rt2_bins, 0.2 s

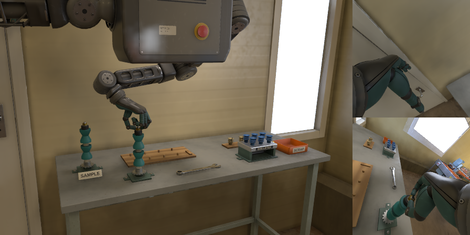R 197 46 193, -4 -8 -100, -51 -85 9, 6, tips 17 31 106, 18 61 108, 6 43 73, -10 40 65. L 456 444 598, 0 0 -100, -100 0 0, 96, tips 15 12 123, 21 -106 124, 4 -106 125, -13 -107 122. Base. Camera -863 361 509, 89 -40 -23, -41 -91 1

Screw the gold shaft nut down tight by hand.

0 128 129 128 128 128 44 255 128 131 127 128 126 127 128 128 127 128 128 127 128 128 128 128 128 128 0 128 128 128 128 128 128 128 128 128 128 128 128 128 128 128
